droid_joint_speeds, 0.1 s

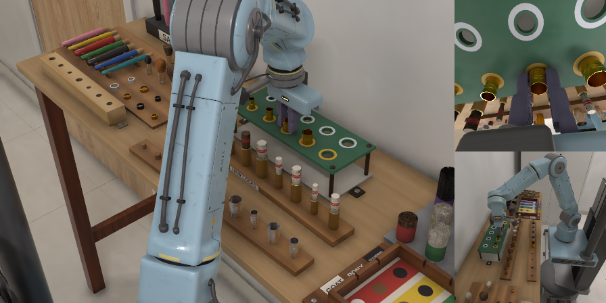R joints -30 24 0 98 -19 68 12, 489 250 89, 0 0 -100, -1 -100 0, 16. Torso joints 403. Base. Camera -193 -477 765, 48 64 -60, 78 -63 -5

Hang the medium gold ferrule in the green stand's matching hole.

[0.00, 0.00, 0.00, 0.00, 0.01, -0.01, 0.00, 0.64, 0.000, 0.000, 0.000, 0.00]
